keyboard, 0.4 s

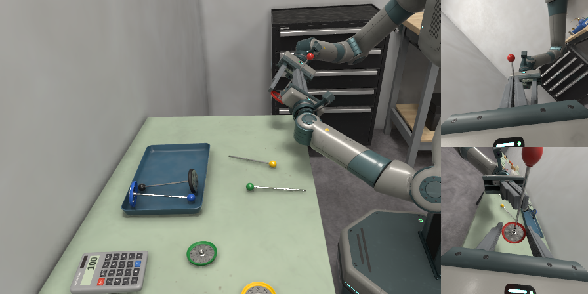R 171 485 1115, -49 34 -80, -78 -57 24, 66. L 223 416 1107, 7 -26 96, 80 59 10, 4. Camera 609, -4 52 85, 100 7 0

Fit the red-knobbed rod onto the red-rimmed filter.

R> x10 L> a7 f8 x4
